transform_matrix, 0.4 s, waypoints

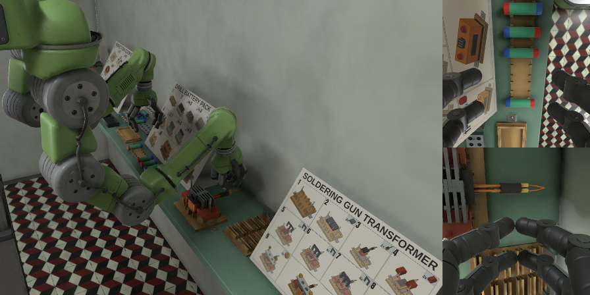R 539 -90 135, 30 19 -93, 95 0 31, 0, tips 19 -9 144, 18 7 144, -18 9 144, -18 -7 144. L 443 369 154, 0 0 -100, -100 1 0, 66, tips 18 41 146, 18 -41 146, -18 -41 146, -18 41 147. Base. Camera -44 -915 787, 49 74 -47, 85 -52 6
right matrix: -0.065 0.950 0.304 0.539 0.981 0.005 0.195 -0.090 0.184 0.311 -0.932 0.135; gripper: 0.000; thumb: 0.019 -0.009 0.144; index: 0.018 0.007 0.144; middle: -0.018 0.009 0.144; ring: -0.018 -0.007 0.144
left matrix: -0.011 -1.000 0.002 0.443 -1.000 0.011 0.003 0.369 -0.003 -0.002 -1.000 0.154; gripper: 0.066; thumb: 0.018 0.041 0.146; index: 0.018 -0.041 0.146; middle: -0.018 -0.041 0.146; ring: -0.018 0.041 0.147
base: 0.000 0.000 0.000

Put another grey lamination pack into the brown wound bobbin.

right matrix: -0.017 0.955 0.296 0.607 0.999 0.003 0.046 -0.140 0.043 0.297 -0.954 0.123; gripper: 0.010; thumb: 0.019 -0.014 0.147; index: 0.018 0.013 0.147; middle: -0.018 0.013 0.147; ring: -0.018 -0.013 0.147
left matrix: -0.010 -1.000 0.002 0.442 -1.000 0.010 0.003 0.369 -0.003 -0.002 -1.000 0.154
